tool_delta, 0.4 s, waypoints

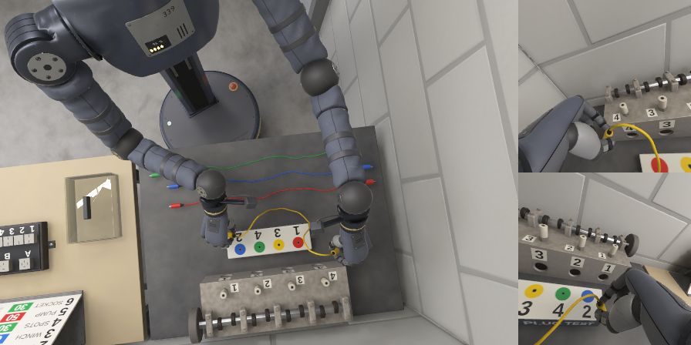R -81 948 -72, 25 96 -16, -26 -9 -96, 3, tips 15 34 124, 16 59 126, 6 44 66, -10 42 58, -22 41 53. L 202 873 -112, -20 96 -21, -45 10 89, 4, tips 15 -33 124, 16 -58 126, 7 -45 66, -10 -42 58, -22 -41 52. Base. Camera 1056, 0 99 12, 100 0 0

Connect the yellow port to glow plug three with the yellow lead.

R567495506501540514497t501509498i501493498m500500501r500500500l500500500 L573479483500540485496t501494498i501508498m500500500r500501501l500500500 B500500500
